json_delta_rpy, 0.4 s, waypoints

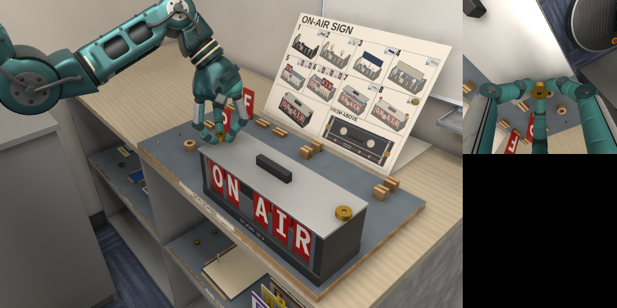R 529 34 151, -1 1 -100, -73 69 1, 19, tips 0 -18 151, 15 9 152, -16 9 152. Base. Camera 345 -598 555, 25 78 -57, 94 -35 -6

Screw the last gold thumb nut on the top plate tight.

{"arm": {"position": {"x": 1.5, "y": 0.4, "z": 1.0}, "rotation": {"roll": -0.2, "pitch": -0.3, "yaw": -48.7}, "grip": 0.03, "thumb": {"thumb_x": 0.0, "thumb_y": 7.3, "thumb_z": -2.9}, "index": {"index_x": -10.6, "index_y": -6.0, "index_z": -5.5}, "middle": {"middle_x": 11.4, "middle_y": -6.5, "middle_z": -5.5}}, "base": {"forward": -0.2, "left": 0.0, "turn_left": 0.0}}
